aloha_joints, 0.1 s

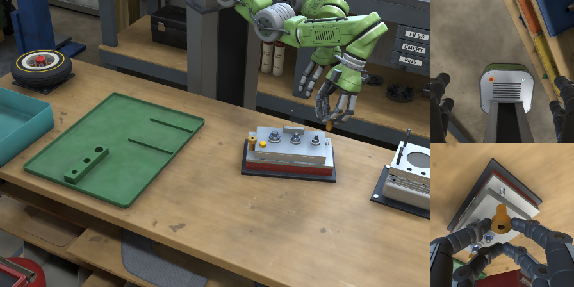R joints -13 38 20 54 92 153 118, 630 -169 145, 0 -38 -92, 100 1 -1, 19, tips 18 -18 146, 18 17 146, -18 5 146, -18 -5 146. L joints -27 -31 67 74 124 142 -119, 386 47 54, 0 0 -100, 0 -100 0, 126, tips 18 74 147, 18 -74 147, -18 -74 147, -18 74 147. Torso joints 727. Base. Camera 1514 -1117 984, -67 45 -60, 54 84 2
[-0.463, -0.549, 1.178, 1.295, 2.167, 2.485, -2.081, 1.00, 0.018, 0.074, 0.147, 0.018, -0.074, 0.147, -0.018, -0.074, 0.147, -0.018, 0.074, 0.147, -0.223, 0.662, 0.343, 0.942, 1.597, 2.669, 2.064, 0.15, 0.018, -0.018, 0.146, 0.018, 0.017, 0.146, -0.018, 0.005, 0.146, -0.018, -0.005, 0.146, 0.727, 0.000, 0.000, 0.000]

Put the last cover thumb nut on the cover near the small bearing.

[-0.463, -0.551, 1.178, 1.296, 2.167, 2.486, -2.081, 1.00, 0.018, 0.074, 0.147, 0.018, -0.074, 0.147, -0.018, -0.074, 0.147, -0.018, 0.074, 0.147, -0.227, 0.677, 0.252, 0.986, 1.690, 2.573, 2.164, 0.03, 0.018, -0.007, 0.141, 0.018, 0.000, 0.139, -0.018, -0.013, 0.137, -0.018, 0.013, 0.137, 0.727, 0.000, 0.000, 0.000]
